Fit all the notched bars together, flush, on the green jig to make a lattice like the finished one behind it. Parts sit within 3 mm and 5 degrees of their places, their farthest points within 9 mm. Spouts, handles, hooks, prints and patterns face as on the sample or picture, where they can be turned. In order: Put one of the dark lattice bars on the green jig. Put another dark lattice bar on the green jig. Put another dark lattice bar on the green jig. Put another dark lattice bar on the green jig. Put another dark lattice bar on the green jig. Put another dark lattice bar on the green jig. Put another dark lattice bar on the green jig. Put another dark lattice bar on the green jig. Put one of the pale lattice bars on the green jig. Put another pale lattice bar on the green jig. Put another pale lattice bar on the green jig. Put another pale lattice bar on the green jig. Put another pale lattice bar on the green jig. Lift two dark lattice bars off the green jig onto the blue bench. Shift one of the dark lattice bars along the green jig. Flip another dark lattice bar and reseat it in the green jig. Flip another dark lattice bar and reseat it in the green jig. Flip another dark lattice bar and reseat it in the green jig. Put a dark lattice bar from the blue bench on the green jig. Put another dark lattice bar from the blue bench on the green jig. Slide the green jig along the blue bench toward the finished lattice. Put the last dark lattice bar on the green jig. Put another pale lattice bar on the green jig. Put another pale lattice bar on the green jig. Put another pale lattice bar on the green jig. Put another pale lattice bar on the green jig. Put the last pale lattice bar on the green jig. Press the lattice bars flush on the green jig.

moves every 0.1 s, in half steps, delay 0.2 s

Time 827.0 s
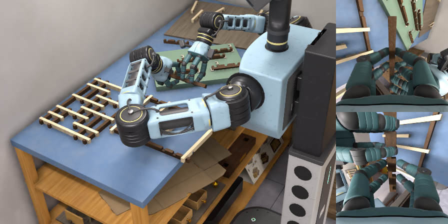C537 R505737609460571441539571559020t519481631i519518631m481518631r481482631e587725679 L490738616541571557539429559004t519510630i519490630m481489631r481511630e464707508

Rm500502500
hold
R503498499499500502500
R503500499493500503500 L501500498505500496500
R502500501487500509500 L501500498513500491500
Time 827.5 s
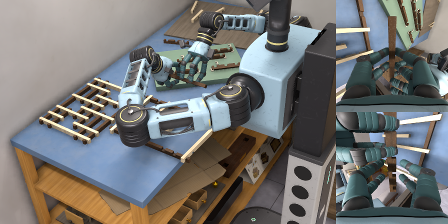C537 R505737609460571441539571559032t519476631i519524631m481524631r481476631e587725679 L490738616541571558539429559004t519510630i519490630m481489631r481511630e464707508

R502502501476500515500 L500502496524500485500
R503504502467500522500 L500502496533500478500e513534458
R505506503462502526500 L499504494538498474500
R505506503458502528500 L499506494542498472500
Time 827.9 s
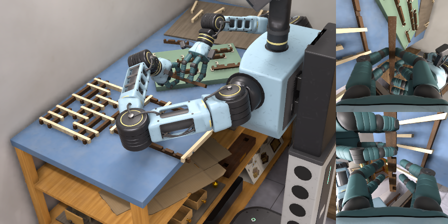C537 R505737609457564436536577553032t519476631i519524631m481524631r481476631e591726679 L490738616544564562536423554004t519510630i519490630m481489631r481511630e465709506

R506506502458502528500 L499506494543498470500
R507506500456502529500 L498506496543500470500
R508508498456502529500 L498506496543498470500
R509508496456502529500 L499508497543498470500
